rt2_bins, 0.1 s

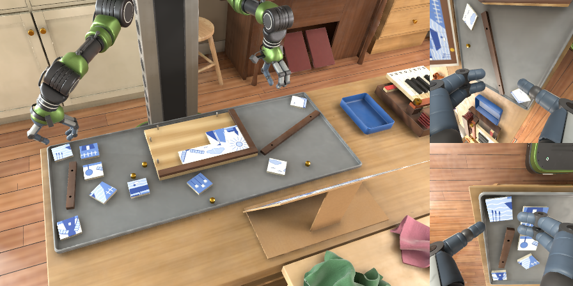R 364 -490 830, 0 1 -100, -9 100 1, 50, tips 0 -34 131, 12 33 132, -12 33 132. L 409 250 907, 50 7 -86, -86 -6 -50, 50, tips 0 34 131, 12 -33 133, -12 -33 133. Base. Camera 1275 -333 1704, -63 26 -73, 34 94 4

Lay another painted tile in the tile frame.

0 128 128 128 128 128 128 154 128 128 128 128 128 128 128 128 128 123 150 116 140 148 101 155 128 128 128 128 128 128 128 128 128 128 128 128
